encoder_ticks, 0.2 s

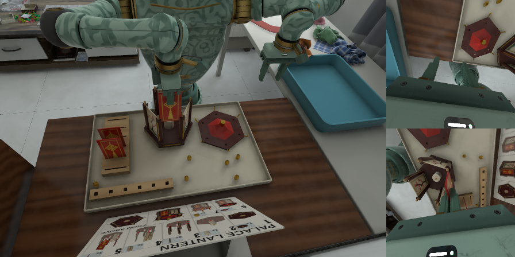R joints 121 29 -89 96 -114 120 -62, 509 -110 255, 0 1 -100, 100 -1 0, 2. L joints 139 57 -108 119 149 -113 92, 438 255 249, 0 1 -100, -9 -100 -1, 52. Torso joints 214. Base. Camera 954 -164 721, -57 17 -80, 20 98 7
3427,2379,1037,3146,749,3412,1348,2,3635,2696,823,3405,3744,765,3091,52,214,0,0,2048

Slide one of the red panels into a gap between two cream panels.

3386,2389,1032,3172,731,3375,1379,0,3635,2696,823,3406,3744,765,3091,52,214,0,0,2048
